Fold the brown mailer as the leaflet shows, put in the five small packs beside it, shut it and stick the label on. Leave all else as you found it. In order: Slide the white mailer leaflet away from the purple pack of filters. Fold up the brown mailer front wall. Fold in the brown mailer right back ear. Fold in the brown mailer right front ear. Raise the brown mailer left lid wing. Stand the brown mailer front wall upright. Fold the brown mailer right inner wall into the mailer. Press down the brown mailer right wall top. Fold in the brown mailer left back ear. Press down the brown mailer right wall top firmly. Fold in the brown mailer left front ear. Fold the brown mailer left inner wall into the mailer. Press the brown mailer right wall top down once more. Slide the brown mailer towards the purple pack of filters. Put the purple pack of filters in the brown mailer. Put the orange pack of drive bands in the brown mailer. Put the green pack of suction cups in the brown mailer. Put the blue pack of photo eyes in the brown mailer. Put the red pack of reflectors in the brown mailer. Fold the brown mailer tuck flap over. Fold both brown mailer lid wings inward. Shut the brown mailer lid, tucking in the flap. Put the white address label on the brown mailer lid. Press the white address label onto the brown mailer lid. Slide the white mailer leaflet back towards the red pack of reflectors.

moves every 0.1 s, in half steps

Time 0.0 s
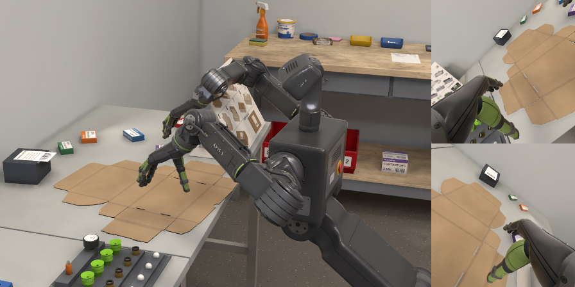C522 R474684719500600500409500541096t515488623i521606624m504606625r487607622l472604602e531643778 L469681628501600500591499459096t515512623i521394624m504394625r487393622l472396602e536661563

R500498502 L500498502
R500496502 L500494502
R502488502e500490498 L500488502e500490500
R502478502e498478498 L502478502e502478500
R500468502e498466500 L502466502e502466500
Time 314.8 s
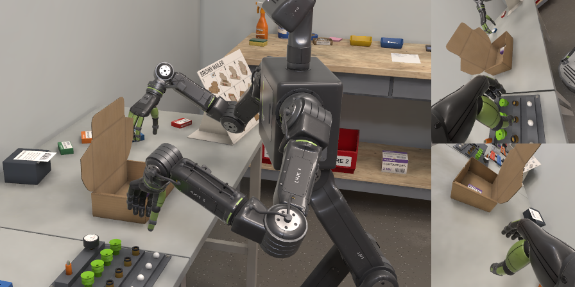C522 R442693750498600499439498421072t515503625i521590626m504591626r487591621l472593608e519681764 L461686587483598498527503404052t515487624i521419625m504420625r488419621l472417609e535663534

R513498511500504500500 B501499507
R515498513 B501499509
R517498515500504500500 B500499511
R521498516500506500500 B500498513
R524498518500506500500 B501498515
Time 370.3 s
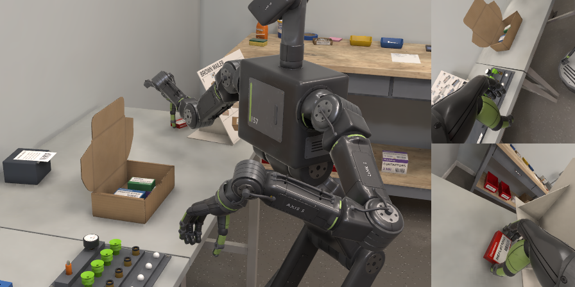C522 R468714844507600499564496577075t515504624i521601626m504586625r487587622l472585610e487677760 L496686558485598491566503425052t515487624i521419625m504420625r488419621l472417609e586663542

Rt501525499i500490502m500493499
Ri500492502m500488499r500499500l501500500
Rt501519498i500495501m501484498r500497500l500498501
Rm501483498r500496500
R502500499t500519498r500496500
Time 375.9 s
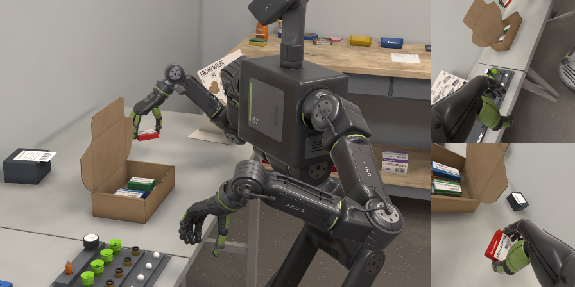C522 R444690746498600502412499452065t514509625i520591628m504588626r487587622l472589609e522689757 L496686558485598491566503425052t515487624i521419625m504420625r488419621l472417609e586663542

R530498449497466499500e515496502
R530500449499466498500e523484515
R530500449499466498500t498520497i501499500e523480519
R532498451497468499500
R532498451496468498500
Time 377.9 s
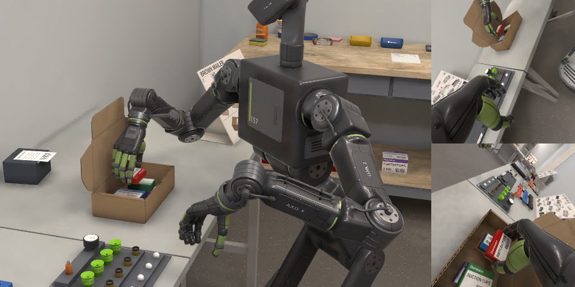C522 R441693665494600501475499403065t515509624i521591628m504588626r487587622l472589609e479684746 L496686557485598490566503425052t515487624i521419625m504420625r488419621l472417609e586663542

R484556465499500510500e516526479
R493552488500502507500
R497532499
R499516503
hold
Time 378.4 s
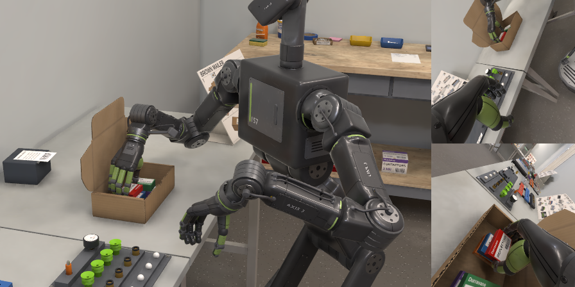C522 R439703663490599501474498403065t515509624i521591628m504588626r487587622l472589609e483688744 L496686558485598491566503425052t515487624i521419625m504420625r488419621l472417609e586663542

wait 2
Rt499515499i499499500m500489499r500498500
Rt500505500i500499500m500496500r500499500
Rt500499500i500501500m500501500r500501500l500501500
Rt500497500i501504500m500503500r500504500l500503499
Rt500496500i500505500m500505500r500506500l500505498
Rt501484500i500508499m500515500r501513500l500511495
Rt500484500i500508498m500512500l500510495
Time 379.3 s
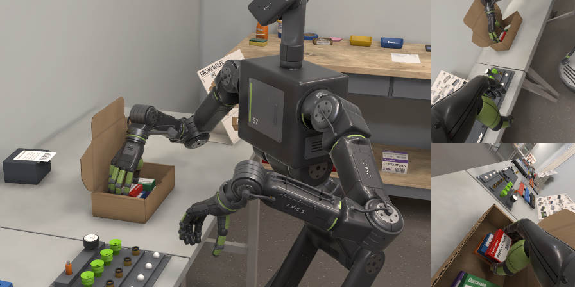C522 R439703662490599501474498403080t515501625i521596627m504595626r487594622l472593608e483688744 L496686557485598491566503425052t515487624i521419625m504420625r488419621l472417609e586663542

Rt500489499i500508497r500509500
Rt500497499i500506498m500501499l499506497
hold
R500494500i500502500
R500476500i500501500
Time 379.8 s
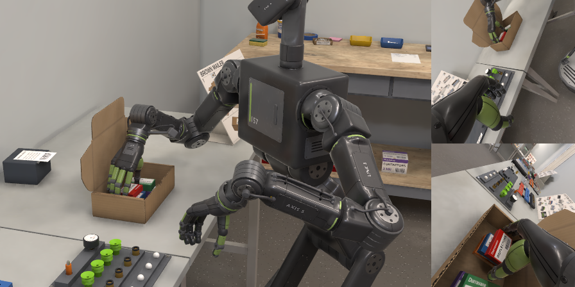C522 R439703662490599501474498403096t515491624i521602625m504603625r487603622l472599605e483688744 L496686557485598491566503425052t515487624i521419625m504420625r488419621l472417609e586663542

R504458502
R517446513499498498500
R530442524500496496500
R538442529500494496500
R537446527500496496500
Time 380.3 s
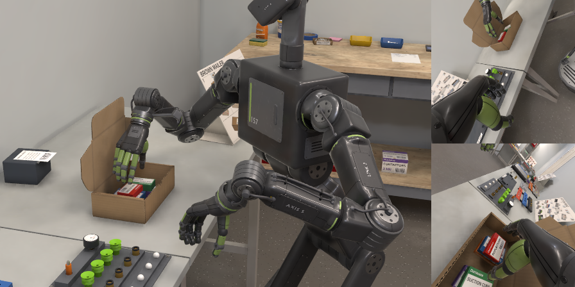C522 R444689666492600500477498403096t515491624i521603625m504603625r487603622l472600605e478683746 L496686557485598491566503425052t515487624i521419625m504420625r488419621l472417609e586663542

R524466516
R509488507
hold
R501500502500498500500
hold
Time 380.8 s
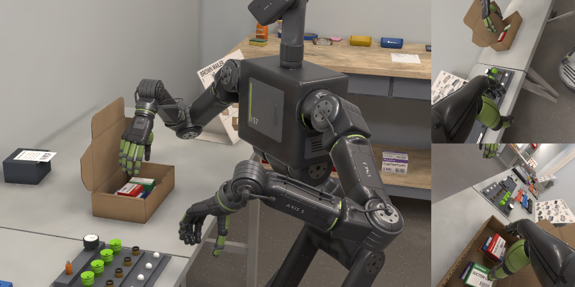C522 R447685668493600500478498403096t515491624i521603625m504603625r487603622l472600605e478681748 L496686557485598491566503425052t515487624i521419625m504420625r488419621l472417609e586663542

R501498502500500500500
hold
B500501494
B500503484
R503498501 B500505472
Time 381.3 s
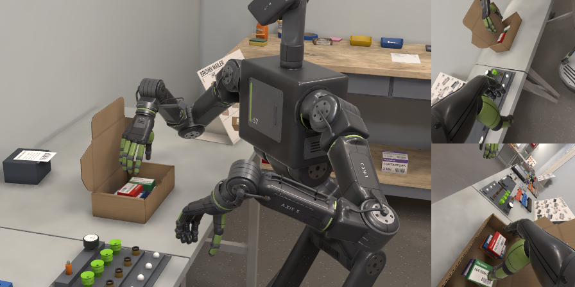C522 R448685671493600500474499403096t515491624i521603625m504603625r487603622l472600604e480681749 L493686559485598491563503423052t515487624i521419625m504420625r488419621l472417609e584663540

B499506462
B499508452
B499510443
B500511435
B500512430
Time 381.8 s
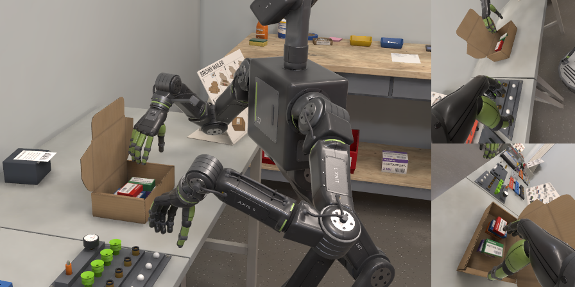C522 R454685689493600502455499411096t515491624i521603625m504603625r487603622l472600604e500681758 L475686570483598494546503411052t515487624i521419625m504420625r488419621l472417609e562663533

B500513426
B499514423
B499514422
B500513423
B500513425
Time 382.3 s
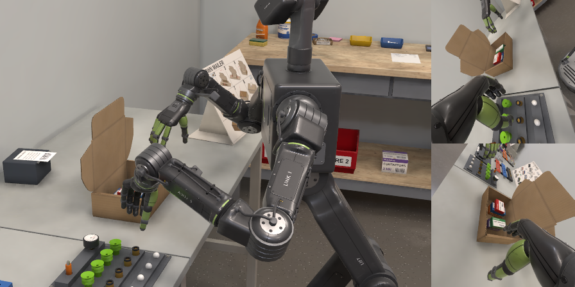C522 R469685710494600504431498427096t515491624i521603625m504603625r487603622l472601604e532681763 L455686590482598499519503402052t515487624i521419625m504420625r488419621l472417609e528663530

B500512430
B500511436
B500509444
B499508452
B499507462
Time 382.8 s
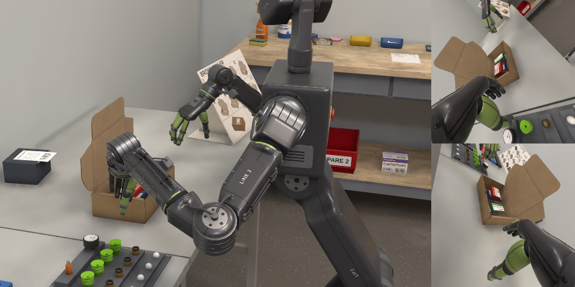C522 R484685723495600505417499444096t515491624i521603625m504603625r487603622l472601604e558681761 L444686609483598503497503400052t515487624i521419625m504420625r488419621l472417609e500663536

B499505474
B500502485
hold
hold
hold
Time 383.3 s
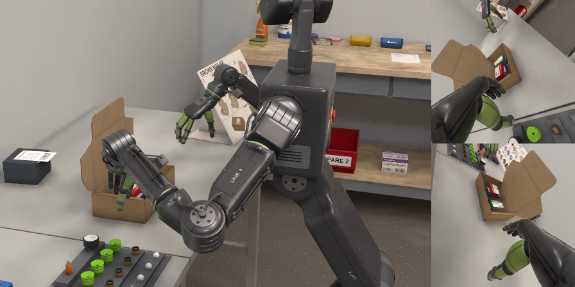C522 R487685725495600505415499447096t515491624i521603625m504603625r487603622l472601604e564681760 L442686613483598504493503400052t515487624i521419625m504420625r488419621l472417609e495663538

hold
hold
E505501
E524503
E554505
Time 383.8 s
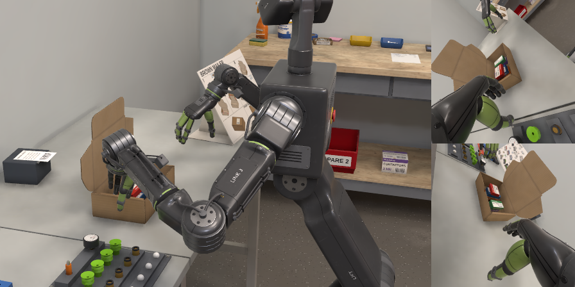C522 R487685725495600505415499447096t515491624i521603625m504603625r487603622l472601604e564681760 L442686613483598504493503400052t515487624i521419625m504420625r488419621l472417609e495663538

E587508
E616511
E635513
E640514
E632513
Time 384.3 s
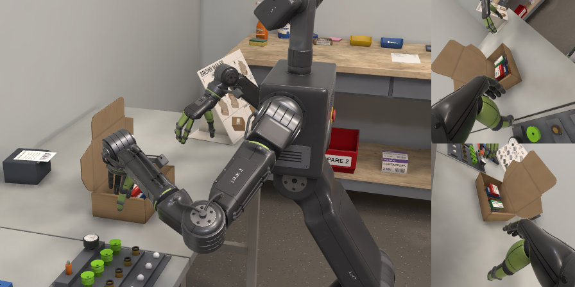C522 R487685725495600505415499447096t515491624i521603625m504603625r487603622l472601604e564681760 L442686613483598504493503400052t515487624i521419625m504420625r488419621l472417609e495663538

E611511
E579508
E545504
hold
hold
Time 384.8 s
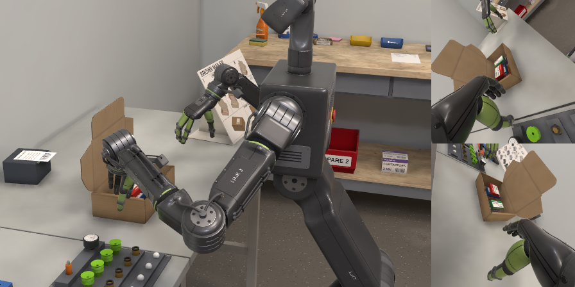C522 R487685725495600505415499447096t515491624i521603625m504603625r487603622l472601604e564681760 L442686613483598504493503400052t515487624i521419625m504420625r488419621l472417609e495663537

hold
hold
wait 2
R482486503485498500500t500513501i500491500m500490500r500492500l500492504 L506502536500506508500t500490500i500510500m500509500r499509500l500508500
R465476508471498500500t500515501i500489500m500487500r500489500l500490505 L510506572500514516500t500488500i500512500m500512500r499512500l500511500
R457472510465496499500t500513500i500490499m500488500r500489500l500489504 L510508589501518518500t500493500i500508500m500507500r500508500l500506500
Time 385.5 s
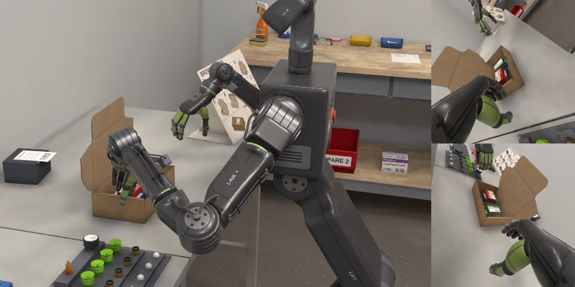C522 R483683725496600495416493447078t515501625i521594626m504594625r487596622l472594608e561681759 L443687620477597505488502401037t515479625i521427625m504427625r487426621l472424610e492666542

R457472510465496499500t500511500i500490500m500488501r500489500l500489502 L509506587501516518500t501493499r500505500l500505500
R458470507465496499500t500511500i500488500m500488500r500489500l500494500 L511506586501516520500t500497500i500502500m500502500
R460470505465496501500t500506500i500489500m500490500r500489500l500496500 L513508577501516518500t501493498i500504499m500503499
R458470505465498501500t500504500i500496500r500495500l500496500 L511524547501510512500t500500501i500502500m500503500
R458472507465498499500t500499500m500499500r500496500l500497500 L504538515t500493498i500504499m500502499
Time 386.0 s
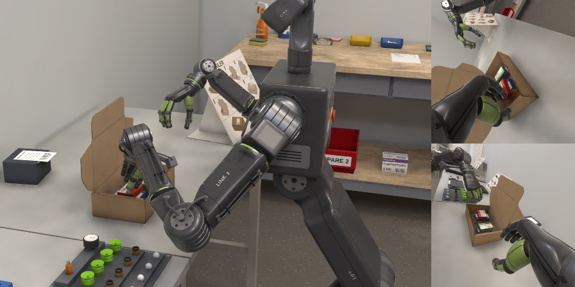C522 R471675726497592462417476449050t515514624i521579625m504578625r487580622l472583609e550682757 L444690641464593509475499403024t516472623i521433625m504432625r487431621l472429610e486673554

R458474505466496499500t500506500i500497500m500498500 L501546498t500503501i500498501m500499501
R458474505466496499500t500502500i500498500m500499500 L501548496i500499500m500500501
R458474505466496499500t500507499i500496499m500498499 L501548498t500504501i500498501m500500501
R458474505467498501500t500499500i500499500m500501500 L502542499
R458474505465498501500i500501500m500501500 L504526499
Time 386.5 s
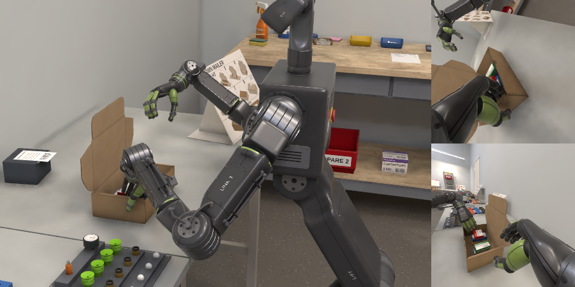C522 R457667727501573432419461457044t515518624i521577625m504577625r487579622l472581609e537681753 L444704640464593509475500403027t515474624i521432626m504432626r487431621l472429610e491678553

R458472505465498499500i500501500 L504508499
R457474503466496499500
R459476503467496501500
R459476503465498499500
R457474503465498499500
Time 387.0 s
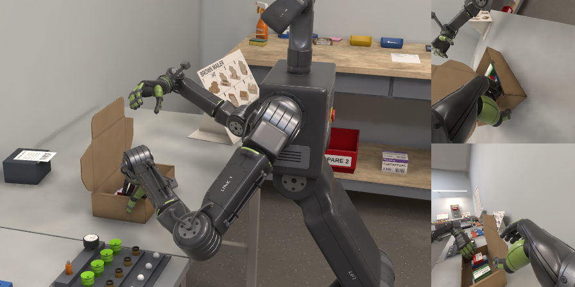C522 R445660728504547412419449469047t515516625i521577625m504578625r487579622l472581609e525678748 L444704640464593509475500403027t515474624i521432626m504432626r487431621l472429610e491678553

R457474503466496499500
R460478497469496500500
R463488463482500501500
R465500427494502500500
R469506409
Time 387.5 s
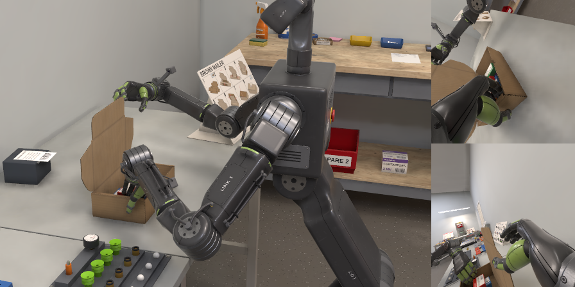C522 R435656718506530405420445478047t515516625i521577625m504578625r487579622l472581609e515676740 L444704641464593509475500403027t515474624i521432626m504432626r487431621l472429610e491678553

R470506407500500500500
R477504423
R482502436e491508475
R485500446e497504488
R489500451e498502494
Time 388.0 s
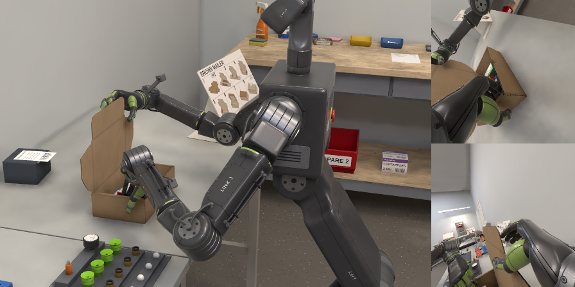C522 R429657700506530405420445477047t515516625i521577625m504578625r487578622l472581609e513680732 L444704640464593509475500403027t515474624i521432626m504432626r487431621l472429610e491678553

R496500470e499502498
R501498489
R502498499
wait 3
R504498501
R505498503
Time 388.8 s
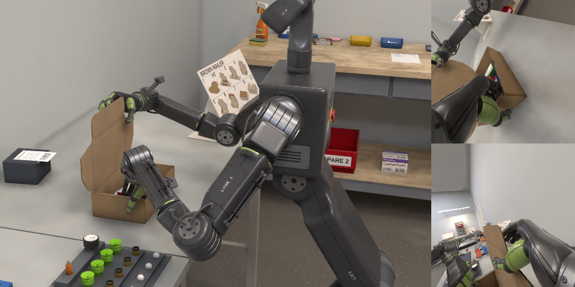C522 R428658696506530405420445478047t515516625i521577625m504578625r487578622l472581609e513680732 L444704640464593510475500403027t515474624i521432626m504432626r487431621l472429610e491678553

R505498503
hold
hold
hold
R504496499503500510500t500503499i500499500r500496500l500496500 Lt500495500i500506500m500506500r500504500l500505500
R504494499505500517500t501512498i500495500m500497500
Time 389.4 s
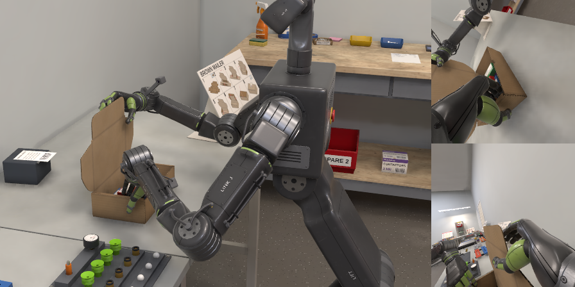C522 R428657696504532405422441477045t515518624i521577625m504578625r487577622l472578609e513681732 L444704640464593509475500403022t515472624i521435626m504435626r487433621l472432610e491678553

R503492497506500521500t500504500i500499500m500499500 Li500506500m500506500r500504500l500506500
R503494497506500521500t500513498i500494499m500496499e497496503 Lt500496500i500506500m500506500r500504500l500506500
R504496499t499500500i500499500m500499500 Li500506500m500506500r500504500l500506500
R504496501501500504500t500509499i500494500m500497500 Lt499496500i500506499m500504499r500504500l500506500
Rt500492502i500502501m500499501 Lt499496500i500501499m500500499r500505500l500506500
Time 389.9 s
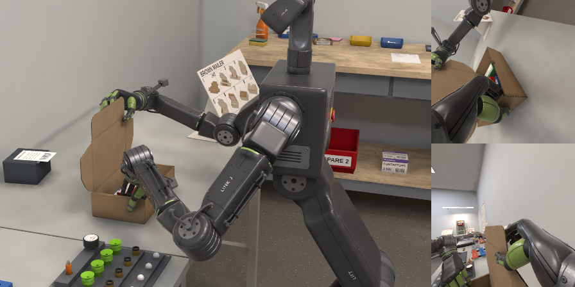C522 R429657696501535406430434475029t515529623i521571625m504574625r487575622l472577609e513680732 L444704640464593510475500403009t515466624i521443626m504442626r487439621l472441610e491678553

R502498499 Lt500496500m500499499r500504500l500506500
Lt501496499i500504499m500503499r500509500l500505499
Lt502486494i499510497m500507498l501502499
Lt503476489i499514495m500509497r501504499l501503499
Lt503472488i499513495r501506498l500501500
hold
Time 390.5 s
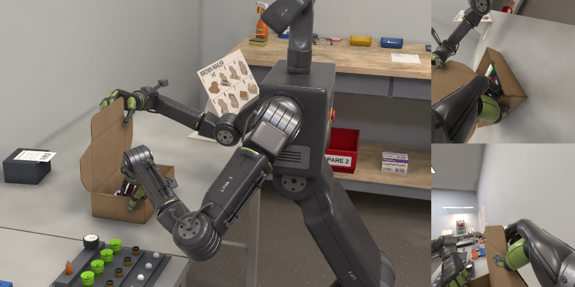C522 R428657696501535406430434475039t515520625i521574625m504574625r487575622l472577609e513680732 L444704640463593509475500403004t515464624i521445625m504445625r487445622l472446609e491678553

Lr501505498l500501500
R502498499501500502500 Lr501506498l501502499
R503494497504500515500 L500500500
R503492497508500529500
R507492496510500535500e499494504 L502502499
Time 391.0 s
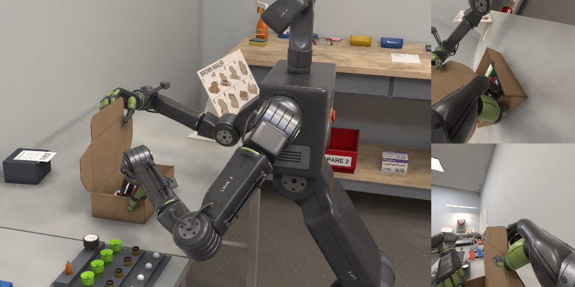C522 R428656695495538408440425472039t515520625i521574625m504574625r487575622l472577609e512680731 L444704640463593510474500403004t515464624i521445625m504445625r487445623l472446609e491678553

R510492497510500535500e504496513
R512494499508500529500e504500507
R512496497506500523500 Lr501506497l500501500
R512496497506500521500
R513496496506500521500
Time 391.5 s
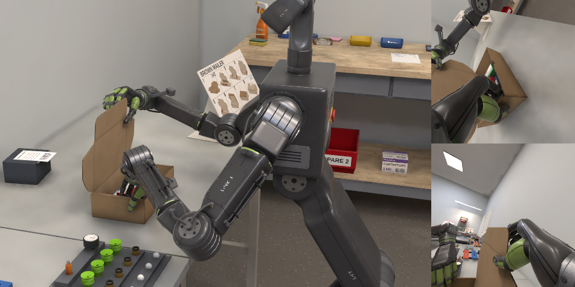C522 R431656695485542410460415467039t516520625i521574625m504574625r487575622l472577609e513681732 L444704640463593510474500403004t515464624i521445625m504445625r487445622l472446609e491678553

R513496496506500521500t499500499
R512496499506500521500
R512496499506498521500
R512496499506498521500t498501500
R514498498506500521500t497501500i501500500
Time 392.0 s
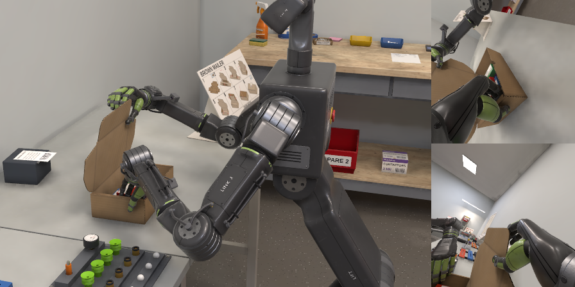C522 R433655694477542412477410463040t517519624i520574625m504574625r487575622l472577609e514682731 L444704640463593510474500403004t515464624i521445625m504445625r487445622l472446609e491678553

R514498498506500521500
R512496499506498521500t496502500
R512496499506498521500
R513498501506498521500t495502500
R513498501506500523500t494502499i502499500
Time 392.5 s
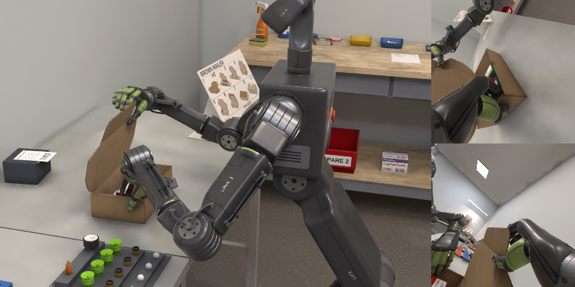C522 R435656693469541414494409458040t518519625i520574626m504574625r487575622l472577609e516684730 L444704640463592510474500403004t515464624i521445625m504445625r487445622l472446609e491678553

R515498500508500523500e507500511
R514500498508498521500t492502499e506498515 Lt502474489
R513500501506498523500e506496515
R513500501506498523500t491502499
R513498501508498523500t490502499
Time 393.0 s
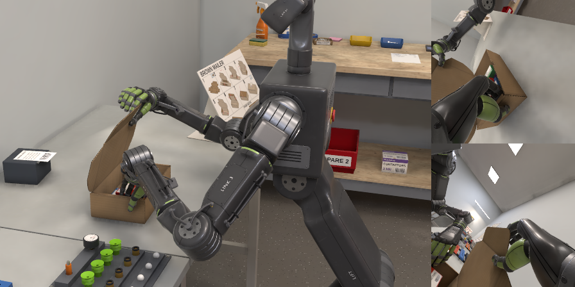C522 R438656692461539417511412454039t518520624i521574626m504574625r487575622l472577609e518685732 L444704640463592510475500403004t515464624i521445625m503445625r487446622l472446609e491678553

R513500501508498523500
R513500501506500523500t489502499
R513502501506500523500t488502499
R513502501509498525500
R510502499509498525500t487502499
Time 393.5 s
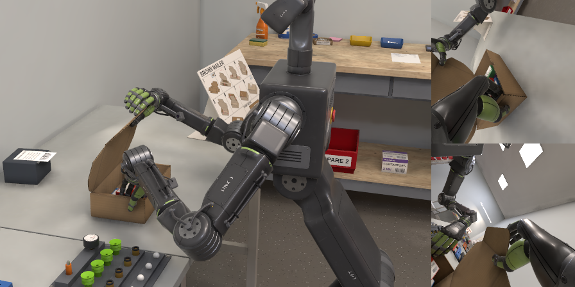C522 R440657692453535418528419449039t518520625i521574626m504574625r487575622l472577609e520686731 L444704640463592510475500403004t515464624i521445625m503445625r487446622l472446609e491678553

R510502499508500523500t486502498i502499499
R513502501508500523500
R513502501509498525500t486501498
R511502501506498523500t485500499i502499500
R507500502504500515500t485500499
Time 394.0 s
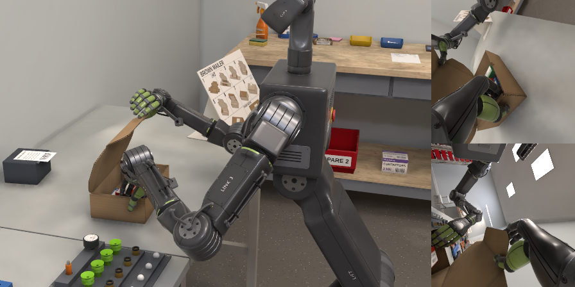C522 R442658691447529420542428445037t514522624i521573625m504574625r487575622l472577609e521688730 L444704640463592510475500403004t515463624i521445625m503445625r487446622l472446609e491678553

R504500501t488499499
L502502499
Rt489498498 Lt501475489i499514494m501507497r501506497
hold
Rt489497499 L502504499
R504498501501498504500 L502508499
R510508497504492513500t490497500i501501501 L502510499
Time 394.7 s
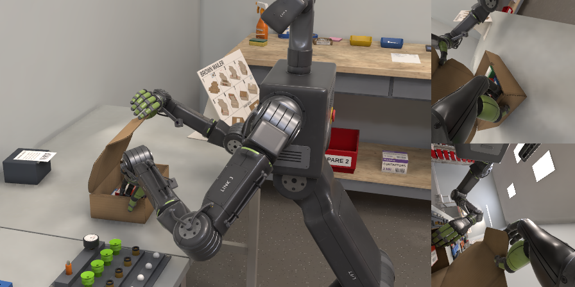C522 R442659691447529420544429445038t513520624i521572625m504574625r487575622l472577609e521688730 L444705640463592510475500403004t515464624i520445625m504445625r487446621l472447609e491678553

R514516492506488523500 L502512499
R512516492507490525500
R509512495508496521500t492498499i501502500
R505508496508498521500t493498499
R505506496506498521500t494498499e506498513
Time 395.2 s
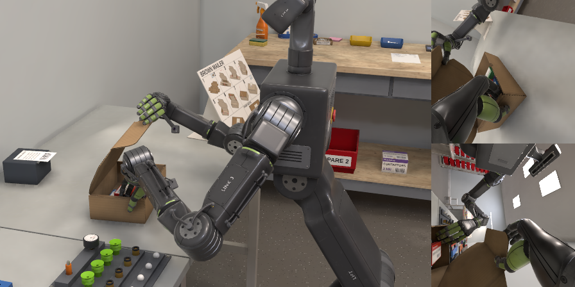C522 R445662690447523418558440445038t512520624i521573626m504574625r487575622l472577609e521688729 L444705640463592510475500403004t515464624i520445625m504445625r487447621l472447609e492678553

R505506496506500521500e508496523
R506508498506500521500t495498500i501502500
R506506498506500521500i501503500
R503506497506500521500t495498500 Lt500475489m500505497r501504498l501501500
R503506497506498521500t496498500
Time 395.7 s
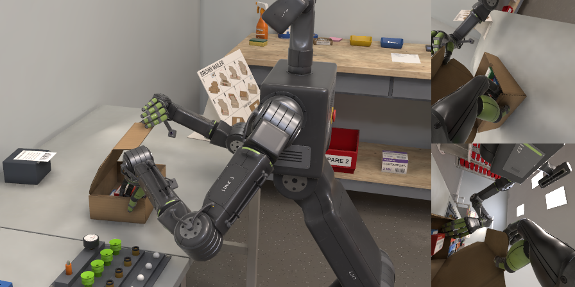C522 R446664690443515419569455443039t513520624i521574625m504574625r487575622l472577609e523688731 L444705640463592510475500403004t515464624i520445625m504446625r487447621l472447609e492678553

R506508498506498521500
R506508498506500521500t496498500i502502501
R503508497506500521500t496498500
R503506497506498521500
R503508497506498521500
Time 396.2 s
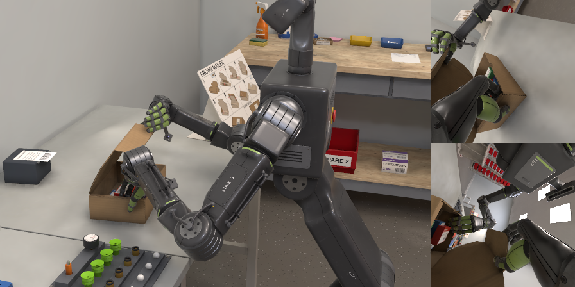C522 R447665690441507419576471442039t514520624i521574626m504574625r487575622l472577609e523689730 L444705640463592510475500403004t515464624i520445625m503445624r487447621l473448609e492678553

R503508497506500521500t497498500
R501508498505500519500i502501500
R501504498503500512500
hold
R499500498t497498500
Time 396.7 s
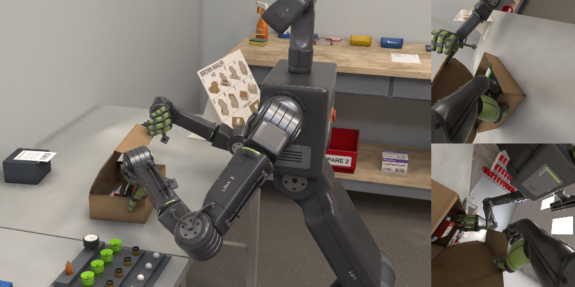C522 R448667690440501420579483441039t514520624i522574626m504574625r487575622l472577609e524690730 L444705640463592510475500403004t515464624i520445625m503445624r487447621l473448609e492678553

Ri501502500
R499500498502498501500
R501506498503494503500i501501499 L502512499
R501512496502492506500t498498500 L502514499
R495510497502494508500
R489506499503496510500 Lt500476490m501505498r501503499l499501500
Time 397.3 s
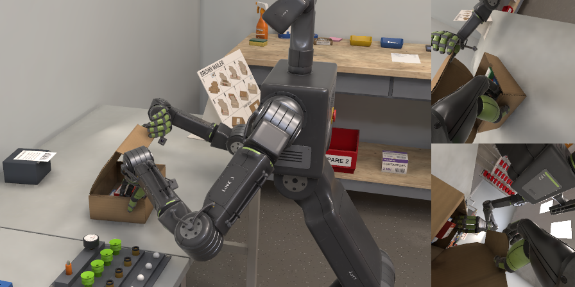C522 R448668689443500418581485444039t513520624i521574625m504574625r487575622l472577609e522689730 L444705640463592510475500403004t515464624i520445625m503445624r487447621l473447609e492678553

R488502501503498512500i500501501
R488502501503500512500t500497501
R488502501504500515500t500496501
R488504501504500515500t501496501
R492504500503500510500
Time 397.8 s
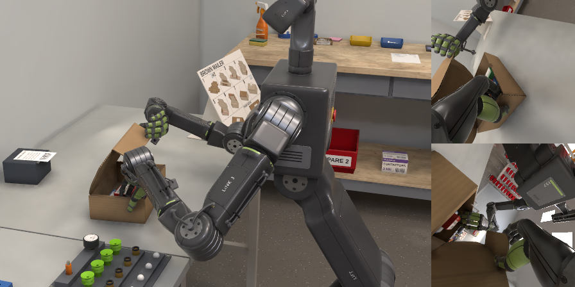C522 R445668690445494417583498445038t513521625i521574625m504574625r487575622l472577609e520687729 L444705640463592510475500403004t515464624i520445625m504445625r488447621l471448609e492678553

Rt501495500
hold
R496502501502502499500t501495500i501500500
Rt501496500 Ll502500500
R498502501i502500500
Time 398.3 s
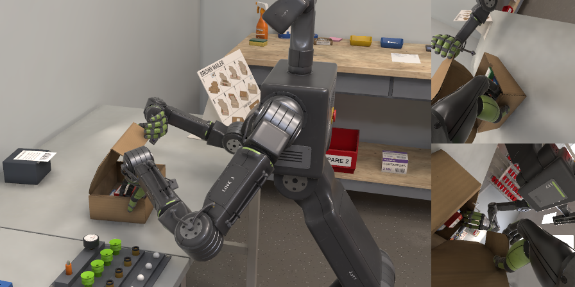C522 R445668689445494417583500444039t515520624i521574625m504574625r487575622l472577609e519687729 L444705640463592510475500403004t515464624i520445625m504445625r488447621l472448609e492678553

hold
R498504501501500502500t500504500i501496500m500495500r500494500l500495500 Li500514494l500501499
R497506503502500508500i500496500
R495506504503500510500t500504500i500495500m500494500r500494499l500495500
R493506504502500508500t500504500i500495500m500495500r500495499l500495500
